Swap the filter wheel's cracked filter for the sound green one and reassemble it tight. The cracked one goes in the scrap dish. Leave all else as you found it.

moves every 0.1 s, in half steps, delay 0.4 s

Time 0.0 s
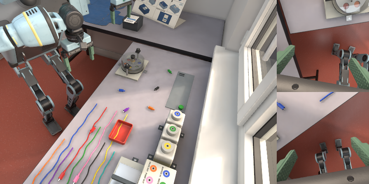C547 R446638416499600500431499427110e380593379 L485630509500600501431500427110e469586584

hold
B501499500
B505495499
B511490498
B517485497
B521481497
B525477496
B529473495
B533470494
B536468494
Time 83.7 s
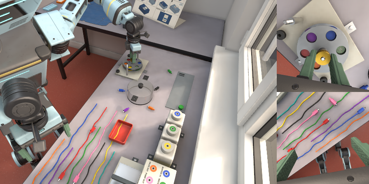C547 R443638318499600500426499433110e374593286 L504671470500600500554500416027e444589508

L500500500500384500500e503476488
L500500500500384500500
L500500500500390500500
L500500500500432500500
L500500500500476500500
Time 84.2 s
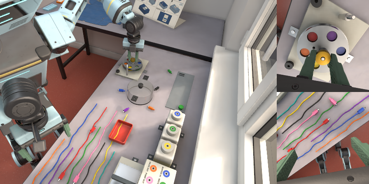C547 R443638318499600500426499433110e374593286 L504671469500600500600500510027e445582505

hold
hold
L500500500500550500511e495518512
L500500500500598500500
L500500500500616500500
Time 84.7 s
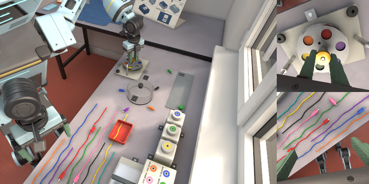C547 R443638318499600500426499433110e374593286 L504671469500600500581500559027e446578502

L500500500500618500500e495528516
L500500500500616500500
L500500500500616500500
L500500500500618500500e497524512
L500500500500618500500
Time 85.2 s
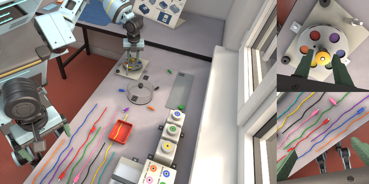C547 R443638318499600500426500433110e374593286 L504670469500600500598500482038e444584506

L500502500500616500500
L500502500500616500500e498522508
L500500500500616500500
L500498500502616500500
L500500500502616500500e498518508
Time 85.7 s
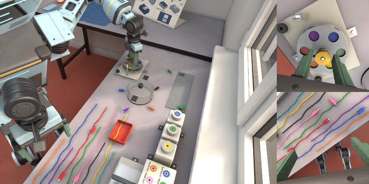C547 R443638318499600500426500433110e374593286 L504671470500600500528500404038e443590509

L500500500500616500500
L500500500500618500500e496518508
L500500500500616500500
L500500498500618500500e500516504
L500500500500616500500
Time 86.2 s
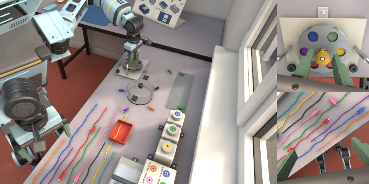C547 R443638318499600500426500433110e374593286 L504671470500600500427500431038e443595511

L500500500500616500500e498516504
L500500500500618500500
L500500500500616500500
L500500500500618500500e500514504
L500500500500616498500
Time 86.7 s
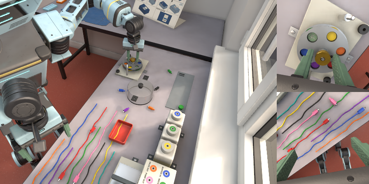C547 R443639318499600500426500433110e374593286 L504670470500600500406500534038e442599512

L500500500500616498500e496514504
L500500500500618500500
L500500500500600500462
L500500500500518500500e502506500
L500500500500432500500
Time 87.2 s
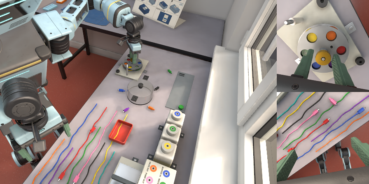C547 R443638318499600500426500433110e374593286 L504670470500600500488500599038e442603513

L500500500500390500500
L500500500500382500500e500490498
L500500500500384500500
L500500500500382500500
L500500500500382500500e502486496
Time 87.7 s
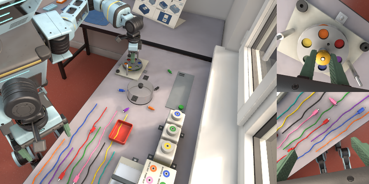C547 R443638318499600500426499433110e374593286 L504670470500600500482500598026e442602513

L500500500500384500500
L500500500500384500500e500490498
L500500500500384500500
L500500500498382500500
L500500500498382500500e500488496
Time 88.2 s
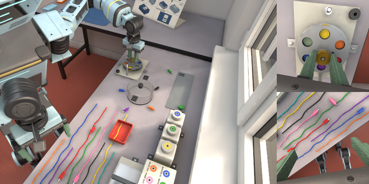C547 R443638318499600500426499433110e374593286 L504670470500600500404500528026e442598512

L500500500500382500500
L500500500500384500500e500486496
L500500500500384500500
L500500500500382500500
L500500500500384500500e502484494
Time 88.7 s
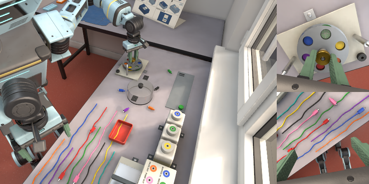C547 R443639318499600500426499433110e374593286 L504670470500600500432500427026e443595511

L500500500500384500500
L500500500500382500500
L500500500500384500500e502482492
L500500500498384500500
L500500500498384500500
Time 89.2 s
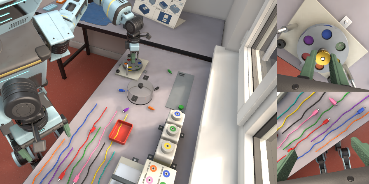C547 R443638318499600500426499433110e374593286 L504670470500600500534500406026e443590509

L500500500500382500500e503476488
L500500500500384500500
L500500500500384500500
L500500500500392500500e505476486
L500500500500430500500
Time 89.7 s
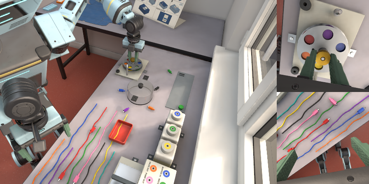C547 R443638318499600500426499433110e374593286 L504670470500600500599500488026e444584506

hold
hold
L500500500500500500500
L500500500500508500512
L500500500500548500500
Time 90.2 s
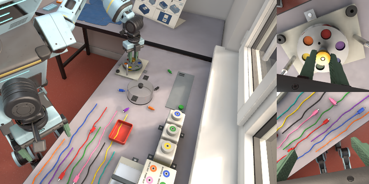C547 R443638318499600500426499433110e374593286 L504670470500600500581500558026e445579503

L500500500500592500500e495524516
L500500500500612500500
L500500500500618500500
L500502500500618500500e495528514
L500500500500616500500
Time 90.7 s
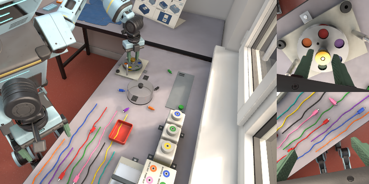C547 R443638318499600500426500433110e374593286 L504670470500600500596500526038e445581504

L500500500500618500500
L500500500500616500500e497522510
L500500500500616500500
L500500500500616500500e499522510
L500500500502618500500
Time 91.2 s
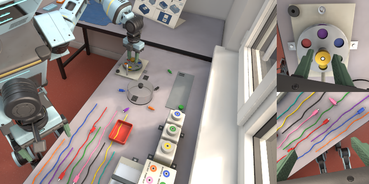C547 R443638318499600500426500433110e374593286 L504670470500600500567500426038e443588508

L500500500500616500500
L500502500500616500500e498520506
L500500500500618500500
L500500500500616500500e498518506
L500500500500616498500
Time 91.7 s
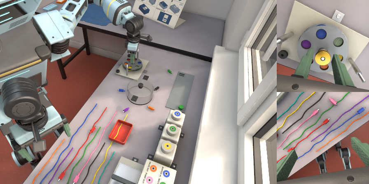C547 R443638318499600500426500433110e374593286 L504670470500600500464500407038e443593510

L500500500500616500500e498516506
L500500500500618500500
L500500500500618500500e500516504
L500500500500618500500
L500500498500616498500
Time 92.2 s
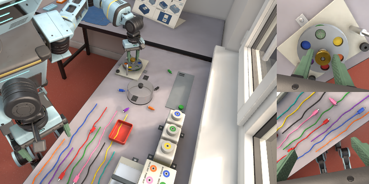C547 R443638318499600500426500433110e374593286 L504670470500600500401500490038e442598512

L500500498500616498500e496514504
L500500500500616500500
L500500500502618500500e502514502
L500500500500616500500
L500500500500600500462
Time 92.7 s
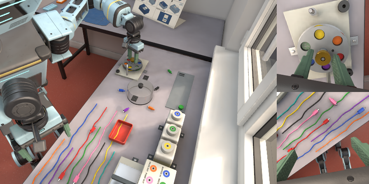C547 R443639318499600500426500433110e374593286 L504670469500600500446500584038e442601513

L500500502500520500500e498504502
L500500500500432500500
L500500500500390500500e500492498
L500500500500384500500
L500500500500384500500e500490498
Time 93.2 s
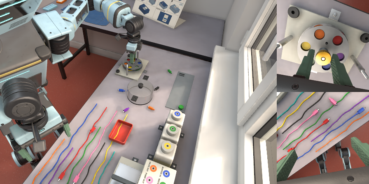C547 R443638318499600500426500433110e374593286 L504670470500600500523500597027e442604513

L500500500500384500500
L500500500500384500500
L500500500500382500500e502488496
L500500500500382500500
L500500500500382500500e500490498
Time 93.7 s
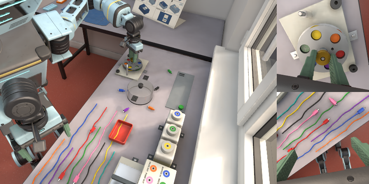C547 R443638318499600500426500433110e374593286 L504670470500600500426500567026e442601512

L500500500500384500500
L500500500500384500500
L500500500500382500500e500486496
L500500500500384500500
L500500500500384500500
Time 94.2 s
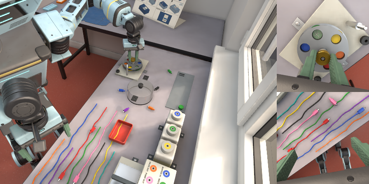C547 R443638318499600500426499433110e374593286 L504670470500600500407500464026e442597511

L500500500500384500500e500486496
L500500500498384500500
L500500500498382500500
L500500500500382500500
L500500500500384500500e502482492
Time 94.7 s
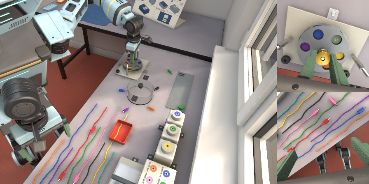C547 R443638318499600500426499433110e374593286 L504670470500600500490500400026e443592510

L500500500500382500500
L500500500500384500500
L500500500500382500500e501478490
L500500500500382500500
L500500500500384500500
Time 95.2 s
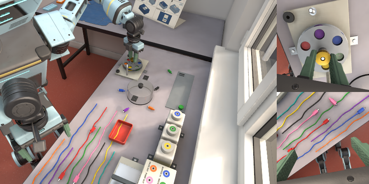C547 R443639318499600500426499433110e374593286 L504670470500600500584500446026e444587507

L500500500500392500500e503476486
L500500500500432500500
L500500500500476500500
hold
hold
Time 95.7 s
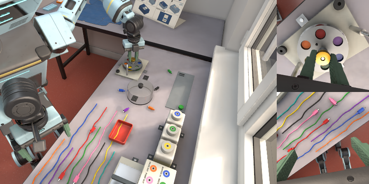C547 R443639318499600500426499433110e374593286 L504670470500600500587500550026e445580503

L500500500500546500512
L500500500500594500500
L500500500500610500500e493528518
L500500500500610500500
L500500500500612500500
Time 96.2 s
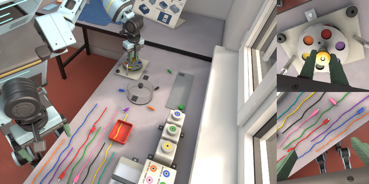C547 R443638318499600500426499433110e374593286 L504670470500600500588500547028e445580503

L500500500500612500500e497524512
L500500498500610500500
L500500500500610500500
L500500500500610500500e497522510
L500500500500612500500
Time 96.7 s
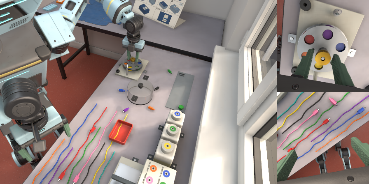C547 R443638318499600500426500433110e374593286 L504670470500600500585500447038e443587507

L500500500500612500500
L500500500500610500500e498520508
L500500500500610500500
L500502500500610500500
L500502500502610500500e498516506
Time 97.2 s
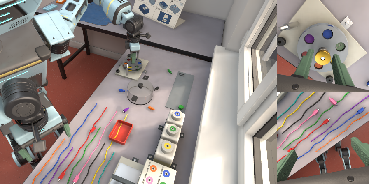C547 R443638318499600500426500433110e374593286 L504670470500600500497500400038e443592510

L500500500502610498500
L500498500500612500500e498516506
L500500500500612500500
L500500500500610500500e500516504
L500500500500594500462
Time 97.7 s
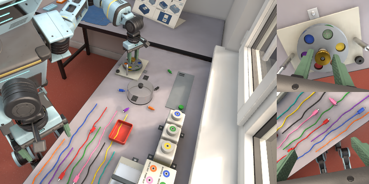C547 R443639318499600500426499433110e374593286 L504670469500600500412500452038e442596511

L500500500500518500500
L500500500500436500500
L500498500500398500500e502490496
L500498500500392500500
L500498500500390500500
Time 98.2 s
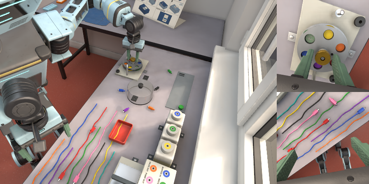C547 R443639318499600500426499433110e374593286 L504670470500600500403500526038e442599512

L500498500500388500500e500486496
L500498500500390500500
L500498500500390500500
L500496500500390500500e500486496
L500496500500390500500
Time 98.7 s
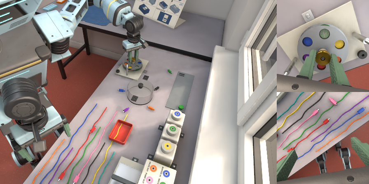C547 R443639318499600500426499433110e374593286 L504670470500600500427500432028e442595511

L500496500500390500500
L500496500500392500500e500482494
L500496500500390500500
L500496500500390500500
L500494500500390500500e500480492
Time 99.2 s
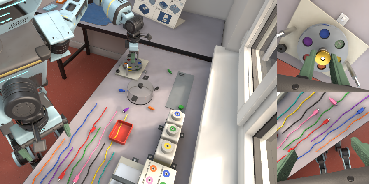C547 R443638318499600500426499433110e374593286 L504670470500600500521500402028e443591509

L500494500500388500500
L500494500500390500500
L498496500500390500500e501476488
L500500500500390500500
L500500500500400500500
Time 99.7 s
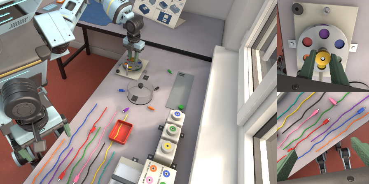C547 R443639318499600500426499433110e374593286 L504670470500600500595500469028e444585507

L500498500500436498500
hold
L498500500500496500500
hold
hold
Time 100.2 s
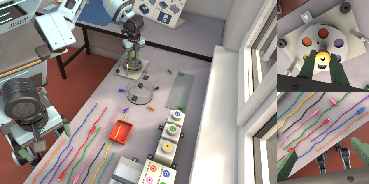C547 R443639318499600500426499433110e374593286 L504669470500600500584500554028e444579503

L500488500500504500500
L502476500500510500500
L506468506500526500500e488508509
L517468511500544500500
L540482528500556500500
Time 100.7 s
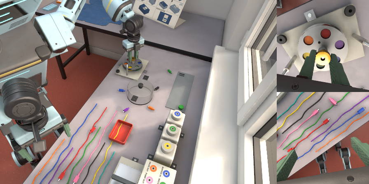C547 R443639318499600500426499433110e374593286 L504668470500600500584500555028e444578503

L560498543500562502500
L571514552500564500500
L569528550500564500500
L550552535500564500500
L525570519502560498500
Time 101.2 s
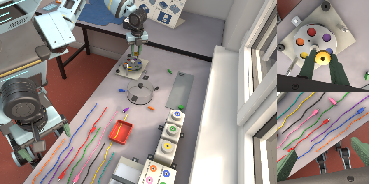C547 R443638318499600500426500433110e374593286 L513662475500600500599500516028e446583505

L510566507502544498500
L502550500500526500500e514524501
L500534498500512500500e508518502
L500522500
hold
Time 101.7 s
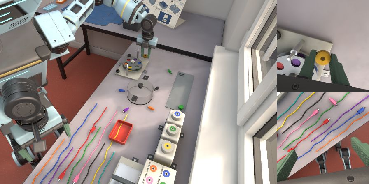C547 R443638318499600500426500433110e374593286 L524676483500600500593500463028e455593505

hold
hold
L498504500500500500510
L498500500
L500492500
L500478500500500500497
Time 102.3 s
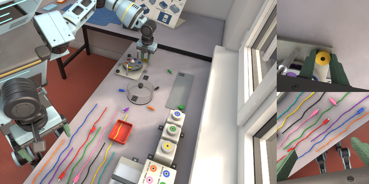C547 R443638318499600500426500433110e374593286 L524681483500600500591500458027e457596505

L498462500500504500500
L500448500500512500500
L500434500500536500500
L496424498500560500500
L477434485500578500500e473496512
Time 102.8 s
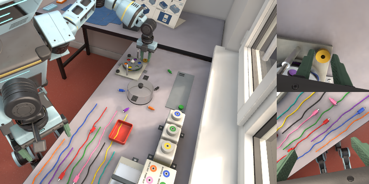C547 R443638318499600500426499433110e374593286 L524677483500600500590500457034e455594506

L456458468500588500500e465500514
L442484457500592500500e463500514
L435504453500592500500e465504514
L438520457500592500500e469512514
L448530463500588502500
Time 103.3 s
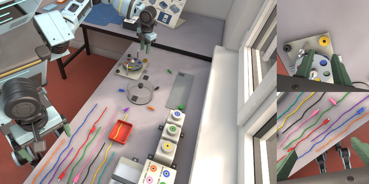C547 R443638318499600500426499433110e374593286 L519660480501600500551500414034e448592508

L471532478500570502500
L492528492500546500500
L500516498500524500500
hold
L500500500
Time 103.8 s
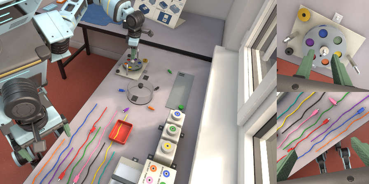C547 R443638318499600500426500433110e374593286 L504665470500600500474500404034e441594511

hold
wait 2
L500510500
L500522502
L500526502
L500522500
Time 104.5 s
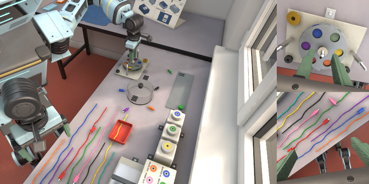C547 R443638318499600500426499433110e374593286 L504667470500600500464500407034e442595511

L500516498
L500512500
L500508500
L500504500
L500502500
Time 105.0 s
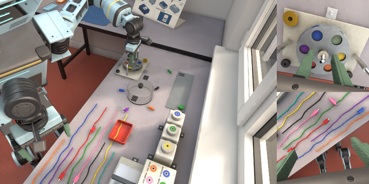C547 R443638318499600500426500433110e374593286 L504673470500600500464500407034e443596511

L500502500500500500465
hold
L500500500
hold
hold
